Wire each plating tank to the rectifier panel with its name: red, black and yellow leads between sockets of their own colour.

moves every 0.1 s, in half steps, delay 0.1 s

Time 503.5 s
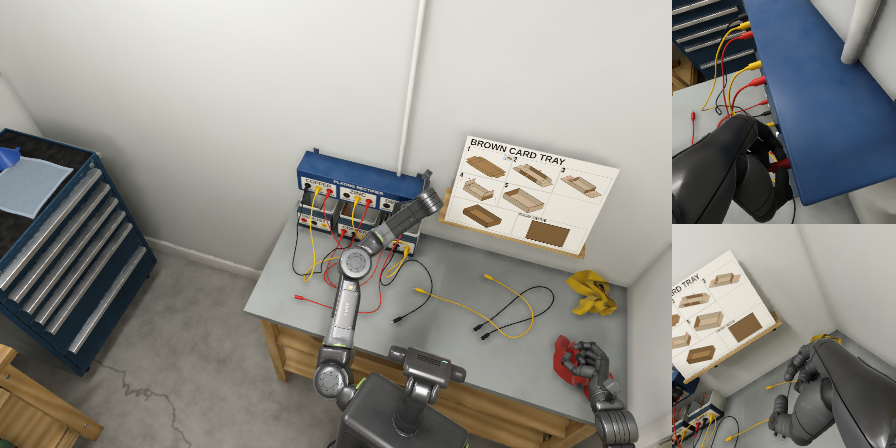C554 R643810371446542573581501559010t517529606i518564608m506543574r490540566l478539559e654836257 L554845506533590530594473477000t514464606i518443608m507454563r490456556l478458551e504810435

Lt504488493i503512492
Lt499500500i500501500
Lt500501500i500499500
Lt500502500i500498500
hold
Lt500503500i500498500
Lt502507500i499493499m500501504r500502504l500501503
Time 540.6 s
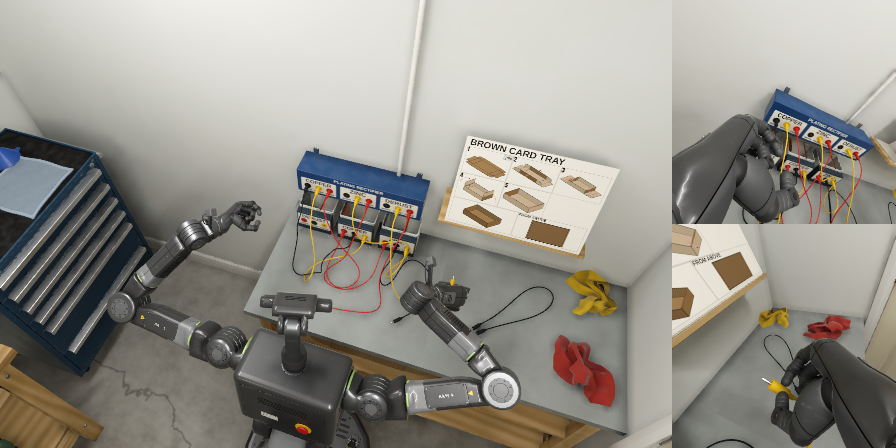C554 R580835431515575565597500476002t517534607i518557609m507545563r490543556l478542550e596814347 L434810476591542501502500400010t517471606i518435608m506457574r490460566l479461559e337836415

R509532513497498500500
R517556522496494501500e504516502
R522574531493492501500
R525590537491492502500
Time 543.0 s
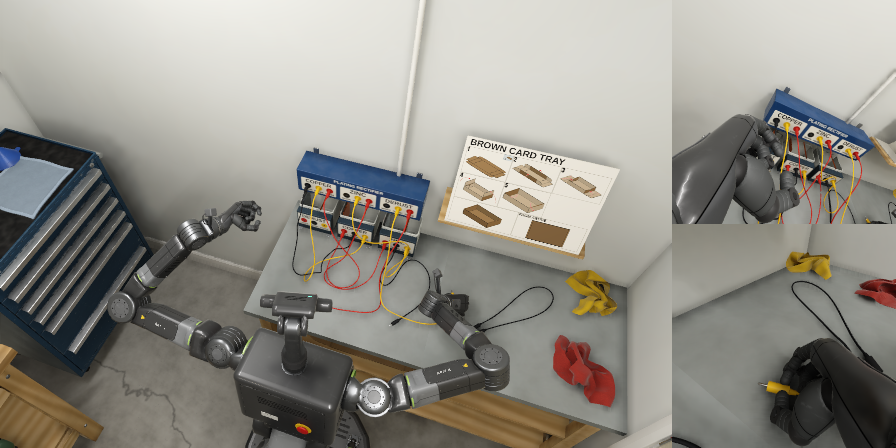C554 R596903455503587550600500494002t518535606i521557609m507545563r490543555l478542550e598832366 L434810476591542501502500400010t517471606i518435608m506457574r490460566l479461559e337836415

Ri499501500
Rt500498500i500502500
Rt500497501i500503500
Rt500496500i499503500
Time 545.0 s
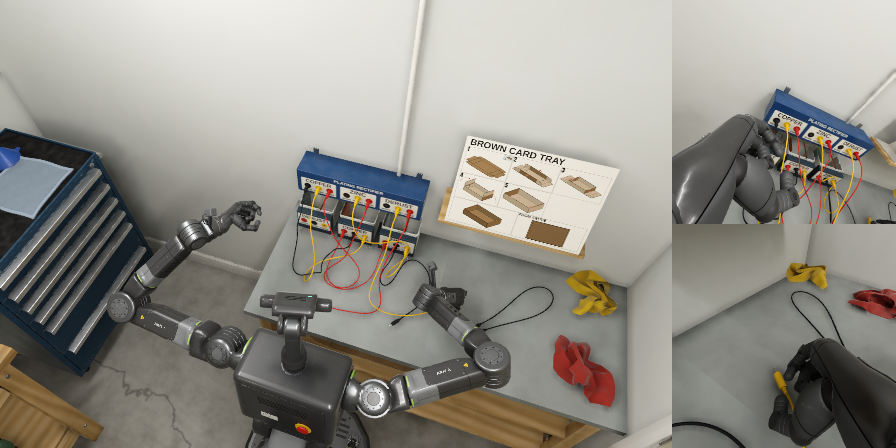C554 R590891456503587550600500494009t517530607i518565608m507543574r490541566l479539559e597827366 L434810476591542501502500400010t517471606i518435608m506457574r490460566l479461559e337836415

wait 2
R500494500500506500500
R500488500500514500500
R500478503500528500500
R501472504500540500500
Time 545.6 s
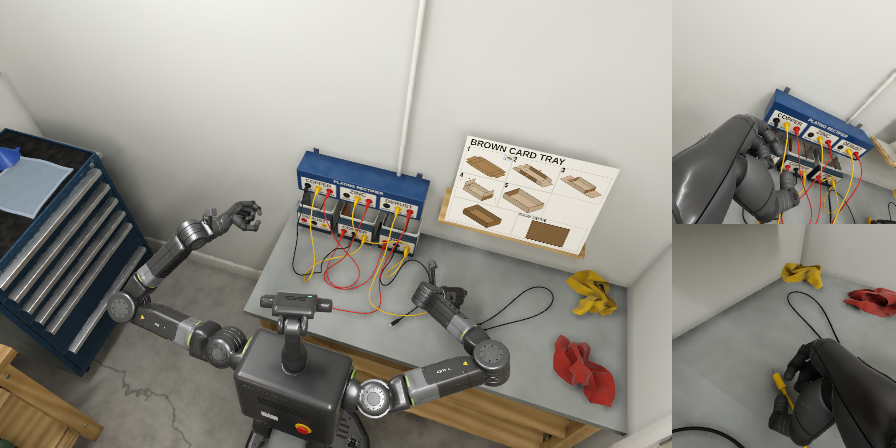C554 R590890456506587550599500488009t517530607i518565608m507543574r490541566l479539559e597827368 L434810476591542501502500400010t517471606i518435608m506457574r490460566l479461559e337836415

R502468509500552500500
R504472513499558499500
R506482519499564499500
R507494523500564500500e454494587
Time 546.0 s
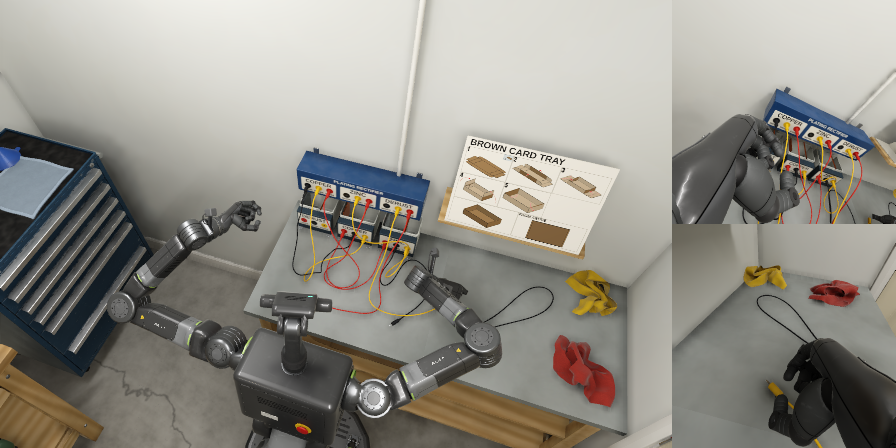C554 R592885457523587544589500455009t517530607i518565608m507543574r490541566l479539559e593824379 L434810476591542501502500400010t517471606i518435608m506457574r490460566l479461559e337836415

R507512523500556500500e458506576
R506524519500544500500
R505532509500526500500
R504530502
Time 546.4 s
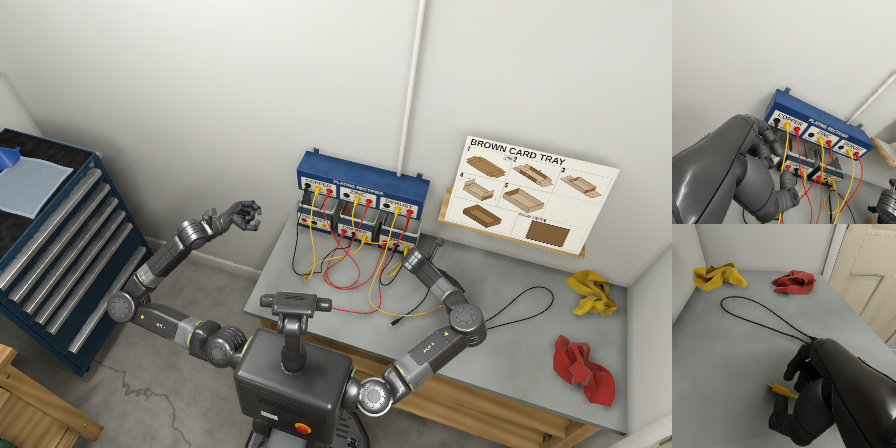C554 R593888462537587534568500427009t517530607i518565608m507543574r490541566l479539559e585825394 L434810476591542501502500400010t517471606i518435608m506457574r490460566l479461560e337836415

R503518497
hold
hold
hold
hold
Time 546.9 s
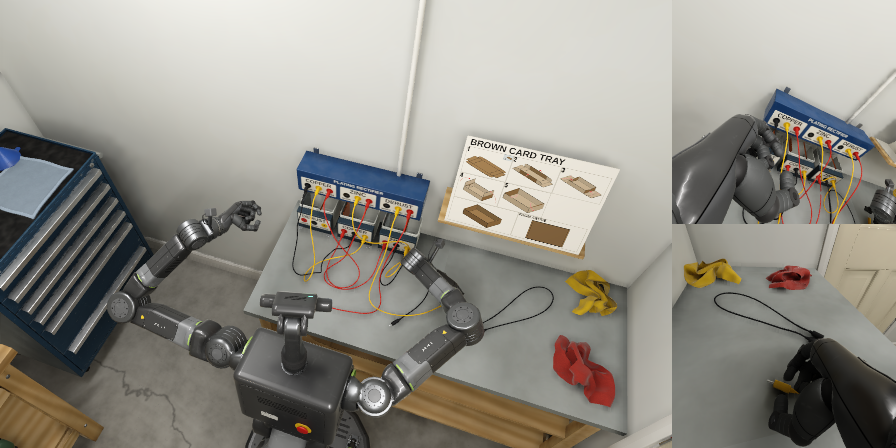C554 R594891462537587533566500425009t517530607i518565608m507543574r490541566l479539559e584827396 L434810476591542501502500400010t517471606i518435608m506457574r490460566l479461559e337836415

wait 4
R506506492
R511516488
R518530481
R521538478501502499500
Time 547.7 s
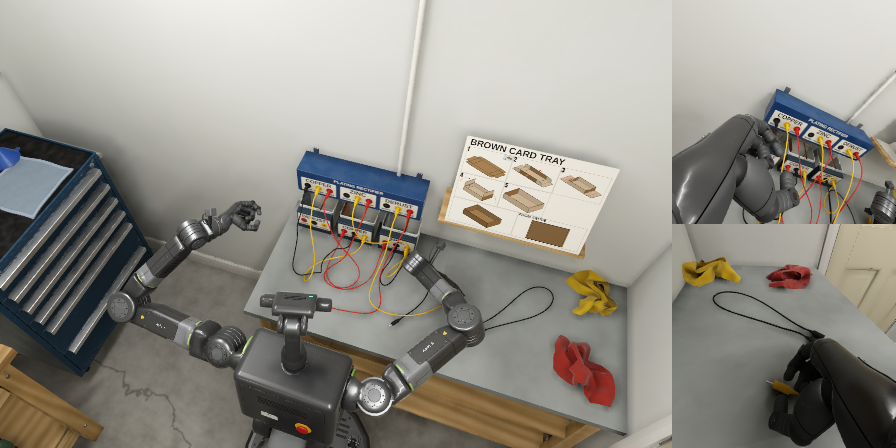C554 R595893460537587533567500425009t517530607i518565608m507543574r490541566l479539559e584828395 L434810476591542501502500400010t517471606i518435608m506457574r490460566l479461559e337836415

R520538480
R512534486
R505524493
R500520494
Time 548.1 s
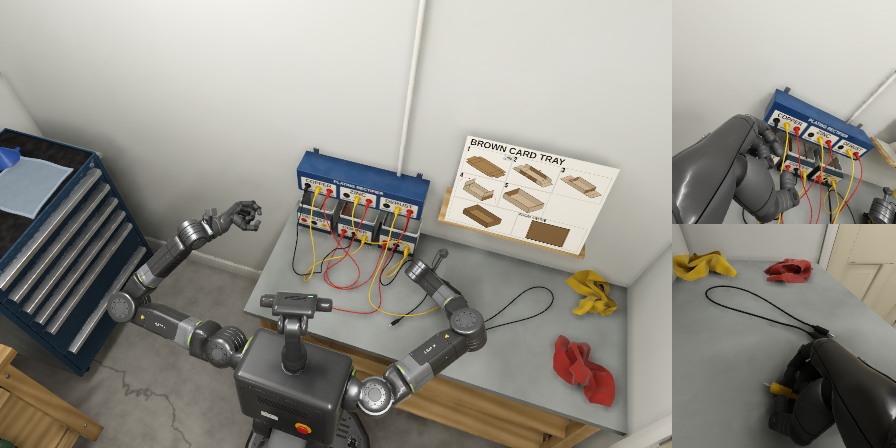C554 R598900458538586533566500425009t517530607i518565608m507543574r490541566l479539559e586831394 L434810476591542501502500400010t517471606i518435608m506457574r490460566l479461559e337836415

R500516497
R501514499
R501508499
R500504497t500499500
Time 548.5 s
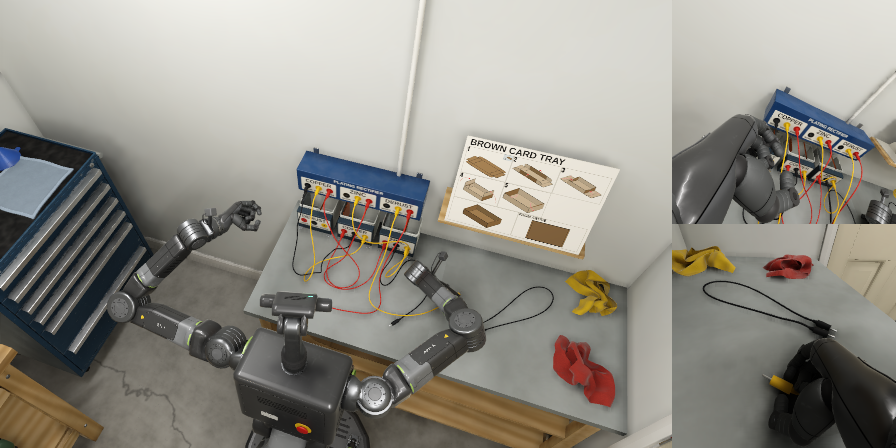C554 R598903457538586533566500425009t518530606i518565608m507543574r490541566l479539559e586833394 L434810476591542501502500400010t517471606i518435608m506457574r490460566l479461559e337836415

hold
hold
Ri499499500
hold
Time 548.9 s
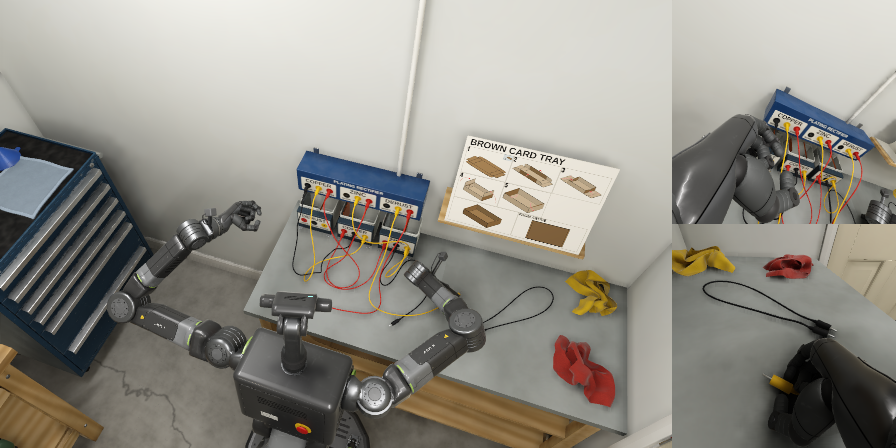C554 R598904457538586533566500425009t518530606i518565608m507543574r490541566l479539559e586833394 L434810476591542501502500400010t517471606i518435608m506457574r490460566l479461559e337836415

Rt500504501i500495500
hold
hold
Rt499503500i500495500
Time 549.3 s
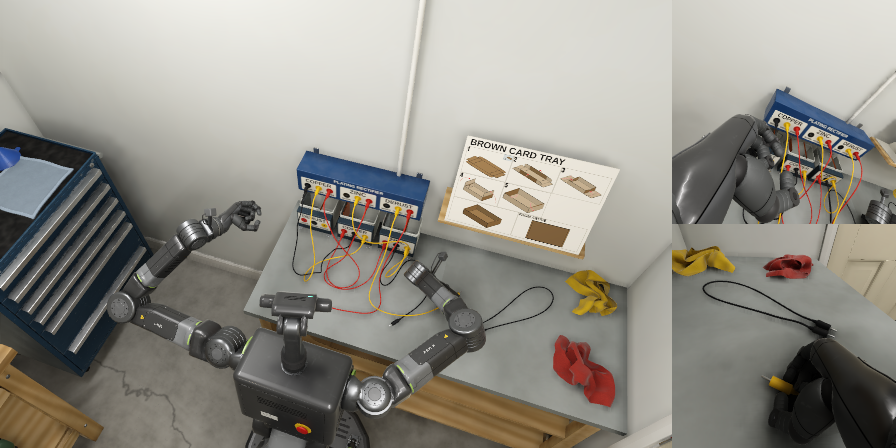C554 R598903457538586533566500425005t518533606i518561608m507543574r490541566l479539559e586833394 L434810476591542501502500400010t517471606i518435608m506457574r490460566l479461559e337836415

hold
Rt499501500i500501500
Rt500503498i501496498r500500499
Rt500508496i502492496m500500497r500500497l500500497
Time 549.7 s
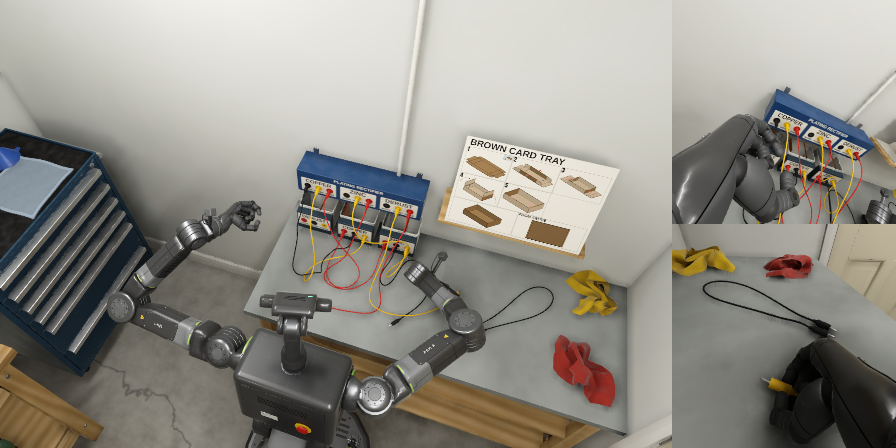C554 R598903457538586533566500425003t518534607i518559608m507543574r490541566l479539559e586833394 L434810476591542501502500400010t517471606i518435608m506457574r490460566l479461559e337836415

Rt500511494i502488494l501500497
Rm500500497r500500497
R501496499m500500497r500500497l501501497
R500488497m500500497
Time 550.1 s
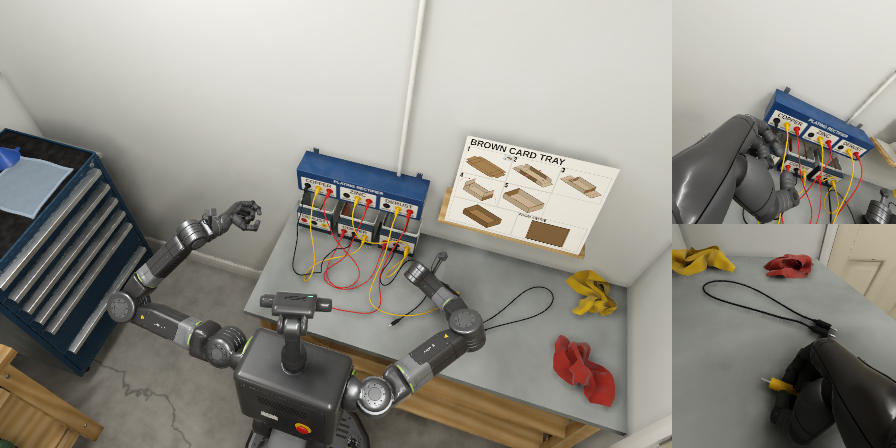C554 R598904457538586533566500425000t518535605i519557607m507543571r490541563l479539557e586834394 L434810476591542501502500400010t517471606i518435608m506457574r490460566l479461559e337836415

R500478497m500500497r500500497
R500468497500498503500t501507497i502492497m500500497r500500497l500500498
R496454493501496501500t500504499i501495499m500500497l500500498
R491440484501490499500i501495498m500500497r499501497l500500498
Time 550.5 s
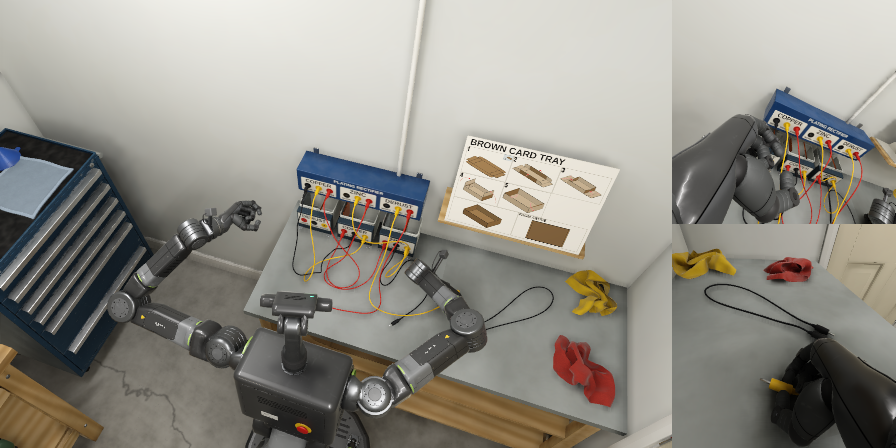C554 R598899457537587533566500425000t518535606i519557607m507543567r491541559l479540554e586832393 L434810476591542501502500400010t517471606i518435608m506457574r490460566l479461559e337836415

R483428472504484496500m500500497l500501498
R477420462506478495500m500501498
R474412456507476493500
R473412455507474493500t501506497i501494497m500501499r500501499l500501499e518460436
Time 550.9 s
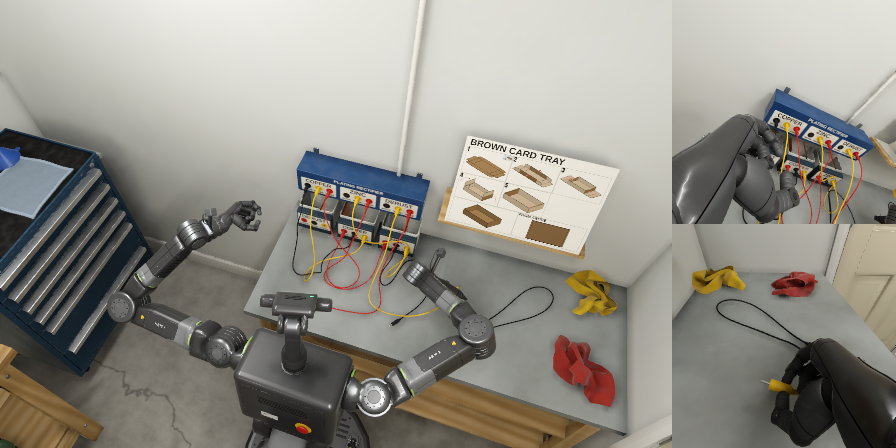C554 R594885452535585540575500434002t517534606i519557608m507544563r490541557l479541551e590826385 L434810476591542501502500400010t517471606i518435608m506457574r490460566l479461559e337836415

R473412455507474493500t501507496i501493496
R473412455509474495500t501508496i501492496r500502499
R473414455509476495500t501509496i502491495
R473412457509474495500t501510495i502490494
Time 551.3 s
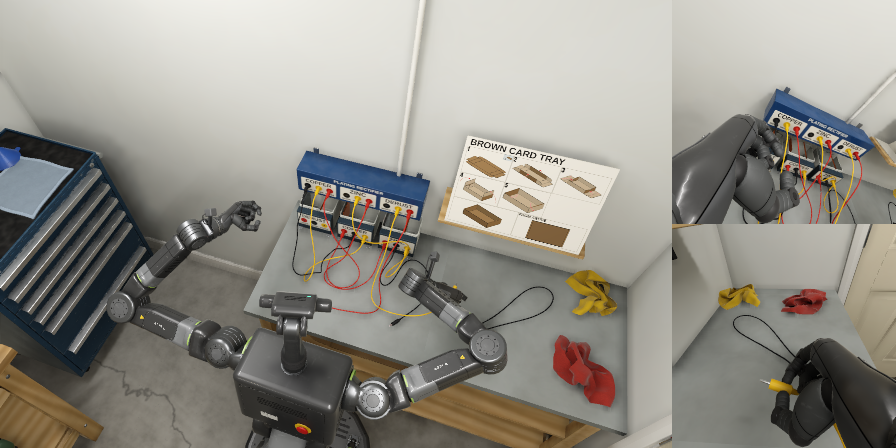C554 R588868444531581551585500448001t518535606i518557608m507545563r490543556l478542551e594819372 L434810476591542501502500400010t517471606i518435608m506457574r490460566l479461559e336835415

R473414457509474495500t501511495i502489494
R474416459509476495500
R478428463507480496500t501510495i502490495
R485446471506484497500t501506497i501494497
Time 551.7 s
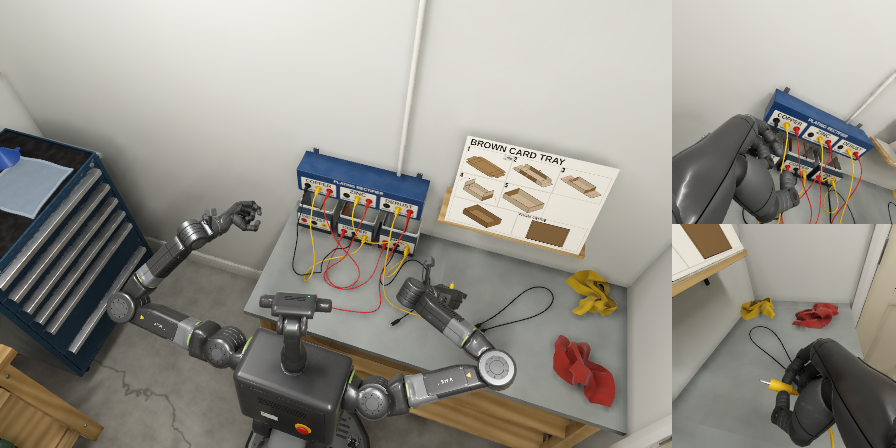C554 R583852436524576560593500463001t517535606i518557608m507545563r490543556l478542551e596816359 L434810476591542501502500400010t517471606i518435608m506457574r490460566l479461559e336835415

R490466482503490500500t501504498i501495498
hold
hold
Rt500505498i501495497
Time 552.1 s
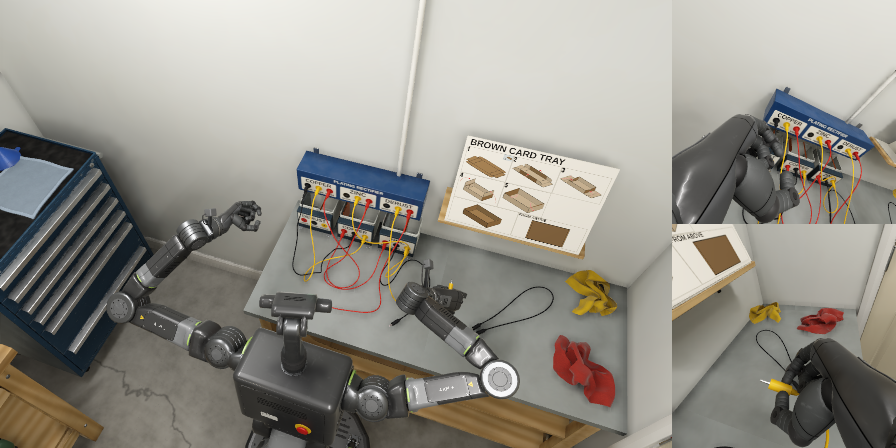C554 R581846433521575563595500468002t518534606i518557608m507545563r490543556l478542551e597816353 L434810476591542501502500400010t517471606i518435608m506457574r490460566l479461559e336835415

hold
hold
hold
hold
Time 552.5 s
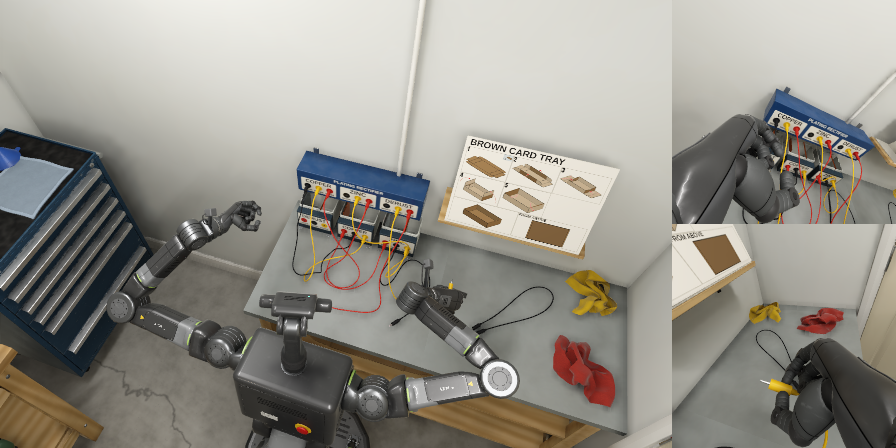C554 R581846434521575563595500468002t517534606i518557608m507545563r490543556l478542551e597816353 L434810476591542501502500400010t517471606i518435608m506457574r490460566l479461559e336835415

hold
hold
hold
hold
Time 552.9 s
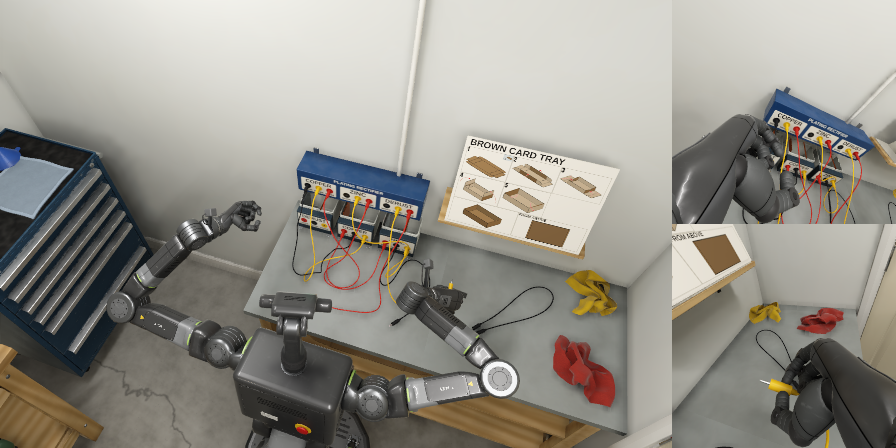C554 R581846434521575563595500468002t517534606i518557608m507545563r490543556l478542551e597816353 L434810476591542501502500400010t517471606i518435608m506457574r490460566l479461559e336835415

hold
hold
hold
hold
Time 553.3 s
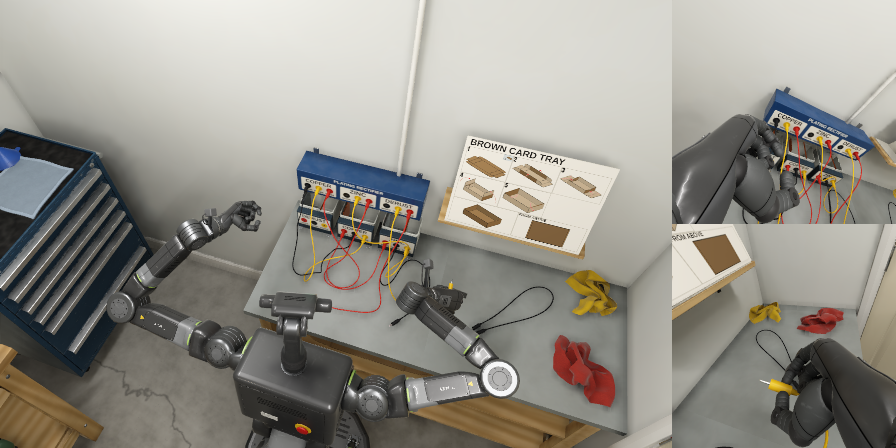C554 R581846434521575563595500468002t517534606i518557608m507545563r490543556l478542551e597816353 L434810476591542501502500400010t517471606i518435608m506457574r490460566l479461559e336835415

hold
hold
B501507506
B502520517
B503535530
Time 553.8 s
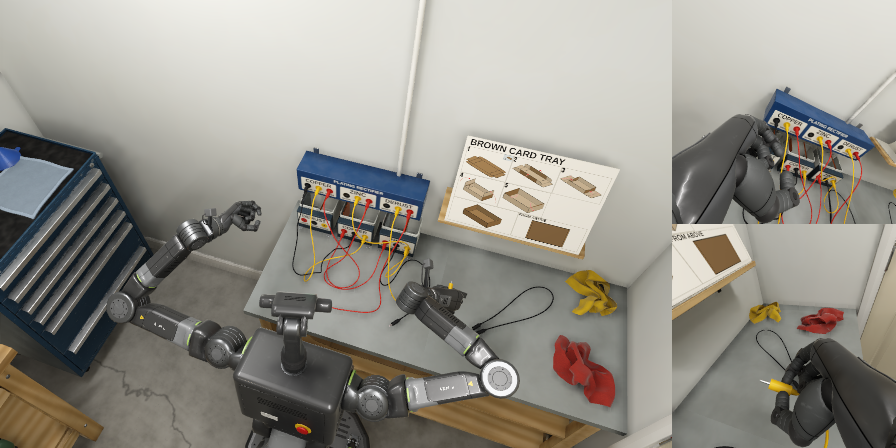C554 R580846434520575563595500469002t517534606i518557608m507545563r490543556l478542551e596816354 L433809475591542502502500400010t517471606i518435608m506457574r490460566l479461560e335835414

B504547540
B505555546
B505557548
B505555547
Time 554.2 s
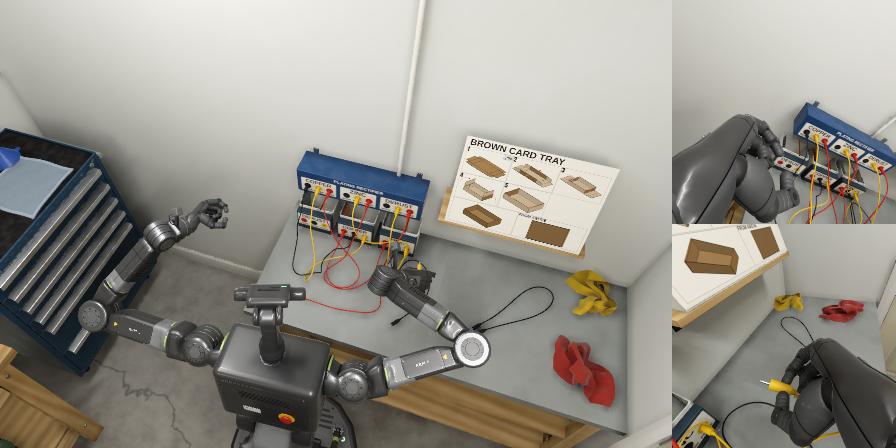C554 R553846454514575565598500479002t517534606i518557608m507545563r490543556l478542551e578816377 L402810479590542512513500401010t517471606i518435608m506457574r490460566l479461560e313836407

B504549543
B504541536
B503529525
B501514512
